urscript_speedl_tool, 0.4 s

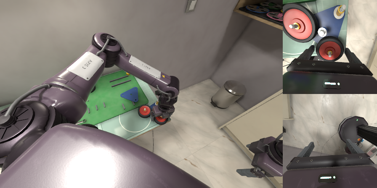R 406 500 49, -1 100 0, -70 0 -71, 110. L 119 644 290, 0 100 0, 97 0 25, 104. Base. Head 30 54. Camera 1472, 0 81 59, 100 0 0

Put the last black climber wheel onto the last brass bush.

speedl(in_tool([0.000, 0.000, 0.000, 0.00, 0.00, 0.00]), a=5) # right
rq_move(0) # right
speedl(in_tool([0.013, -0.014, -0.120, 0.01, 0.00, -0.04]), a=5) # left
rq_move(14) # left
set_base([0.000, 0.000, 0.000])
set_head([0.00, 0.00])
